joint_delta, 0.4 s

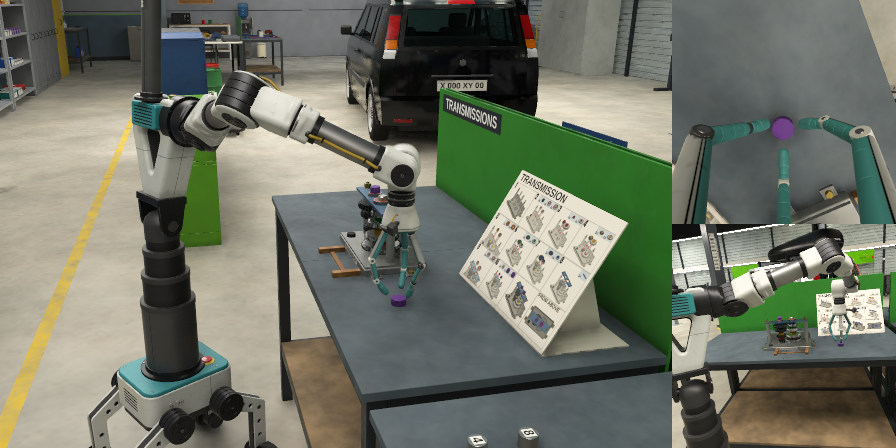R joints 52 120 -83 78 -61 65 42, 178 -775 38, 0 0 -100, 0 100 0, 45, tips 0 -29 200, 25 15 200, -25 14 200. Torso joints 285. Base. Camera -876 -1723 665, 64 70 -32, 74 -67 0

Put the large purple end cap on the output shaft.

R503483473495503473498501t500500500i500500500m500500500 B500500500
